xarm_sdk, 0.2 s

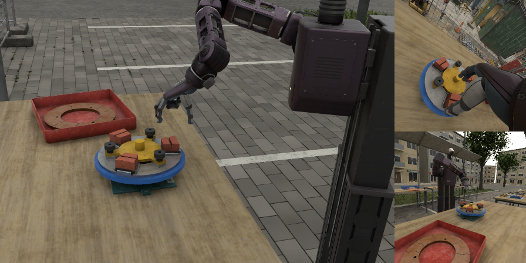R 424 82 196, 0 0 -100, 99 10 0, 70, tips 12 -2 105, 20 81 105, 5 80 105, -8 34 55, -18 33 50. Base. Camera 200 1108 651, 14 -90 -42, -98 -17 4
arm.set_servo_cartesian([424.0, 81.8, 195.9, 179.9, -0.1, 95.9])
arm.set_gripper_position(736)
arm.move_thumb(12.1, -1.9, 104.7)
arm.move_index(20.2, 80.6, 105.3)
arm.move_middle(5.5, 80.5, 105.5)
arm.move_ring(-8.5, 33.7, 55.1)
arm.move_little(-17.9, 32.7, 49.9)
base.move(0.0, 0.0, 0.0)

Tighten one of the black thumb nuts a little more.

arm.set_servo_cartesian([398.8, 49.1, 218.8, 180.4, 0.1, 92.1])
arm.move_thumb(11.9, -2.6, 104.3)
arm.move_middle(5.5, 81.3, 105.4)
arm.move_ring(-8.4, 34.0, 54.9)
arm.move_little(-17.7, 32.7, 49.9)
